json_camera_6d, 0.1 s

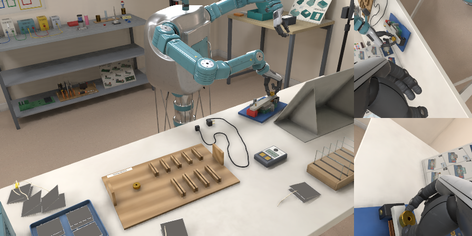R 481 -128 1590, 5 86 50, 100 -3 -5, 9, tips 9 30 124, 21 64 125, 7 45 70. L 632 -491 1807, 72 63 30, 44 -74 51, 22, tips 15 -28 124, 24 -65 125, 7 -66 125. Base. Camera 785, -6 -86 -50
{"right": {"position": [0.481, -0.128, 1.590], "rotation": [0.030, -0.506, 0.862, 0.998, -0.032, -0.054], "gripper": 0.009, "thumb": [0.009, 0.030, 0.124], "index": [0.021, 0.064, 0.125], "middle": [0.007, 0.045, 0.070]}, "left": {"position": [0.632, -0.491, 1.807], "rotation": [-0.540, 0.231, 0.810, 0.441, -0.741, 0.506], "gripper": 0.022, "thumb": [0.015, -0.028, 0.124], "index": [0.024, -0.065, 0.125], "middle": [0.007, -0.066, 0.125]}, "base": [0.000, 0.000, 0.000]}

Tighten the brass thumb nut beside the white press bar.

{"right": {"position": [0.481, -0.128, 1.590], "rotation": [0.031, -0.506, 0.862, 0.998, -0.031, -0.054], "gripper": 0.000, "thumb": [0.019, 0.038, 0.121], "index": [0.017, 0.055, 0.122], "middle": [0.007, 0.045, 0.069]}, "left": {"position": [0.632, -0.491, 1.807], "rotation": [-0.540, 0.231, 0.810, 0.441, -0.742, 0.505], "gripper": 0.022, "thumb": [0.015, -0.029, 0.124], "index": [0.024, -0.065, 0.125], "middle": [0.007, -0.065, 0.125]}, "base": [0.000, 0.000, 0.000]}
